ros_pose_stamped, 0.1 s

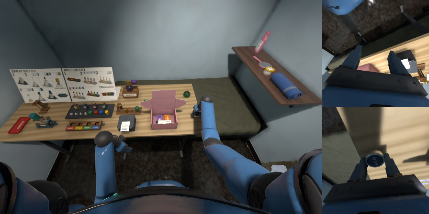R 641 -312 58, 21 0 -98, -1 100 0, 46. L 363 208 133, 20 -17 -97, 64 77 0, 70. Base. Head -2 52. Camera 105 -2 854, 61 -2 -79, -3 -100 0
right_pose: {position: {x: 0.6412, y: -0.3115, z: 0.0585}, orientation: {x: -0.006, y: 0.994, z: 0.002, w: 0.106}}
right_gripper: {position: 0.0459}
left_pose: {position: {x: 0.3634, y: 0.2077, z: 0.1330}, orientation: {x: 0.339, y: 0.932, z: -0.045, w: 0.121}}
left_gripper: {position: 0.0700}
base: {forward: 0.0000, left: 0.0000, turn_left: 0.000}
head: {pan: -0.029, tilt: 0.914}

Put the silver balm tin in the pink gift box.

right_pose: {position: {x: 0.6413, y: -0.3115, z: 0.0734}, orientation: {x: -0.005, y: 0.995, z: 0.002, w: 0.104}}
right_gripper: {position: 0.0357}
base: {forward: 0.0000, left: -0.0001, turn_left: 0.000}
